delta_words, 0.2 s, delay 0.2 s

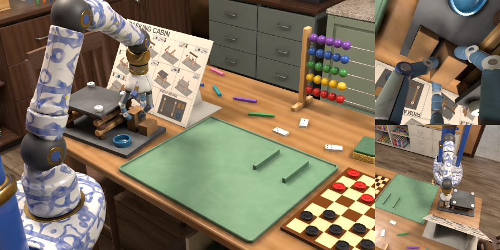R -185 764 1477, -6 100 4, -82 -7 56, 40, tips 0 -7 146, 34 18 146, -34 17 146. Base. Camera 840, -2 48 88, 100 4 0

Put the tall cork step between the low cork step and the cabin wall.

R right 0 open 6t500496500i503502500m498501500 B500500500
